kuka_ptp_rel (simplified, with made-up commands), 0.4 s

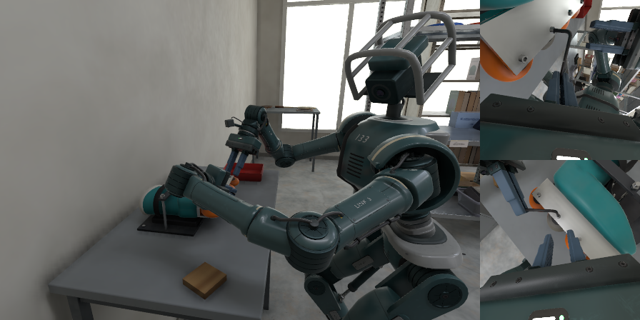R joints 67 7 -41 96 -122 100 6, 503 47 146, 30 48 -82, 86 -51 1, 26. L joints 73 42 -61 71 -45 96 -1, 484 156 120, -37 -80 -47, -36 -34 87, 4. Torso joints 299. Base. Camera 330 831 438, 18 -94 -30, -98 -18 -1

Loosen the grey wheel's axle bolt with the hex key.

L: PTP_REL {A1 -3.68, A2 8.16, A3 1.23, A4 15.25, A5 -1.60, A6 -16.02, A7 10.10}
L: GRIP(0.3)
